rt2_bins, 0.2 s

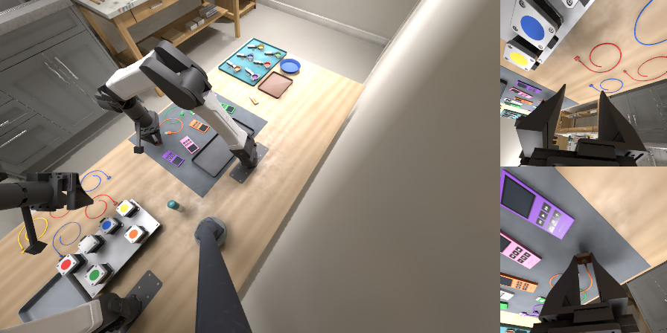R 413 -133 833, 8 -5 -100, 61 79 1, 25. L 368 165 911, 22 -34 -91, 82 57 -2, 60. Camera -124 -49 1423, 25 -34 -91, -81 -59 0

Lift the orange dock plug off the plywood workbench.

0 131 133 128 128 128 100 205 128 128 128 128 128 128 51
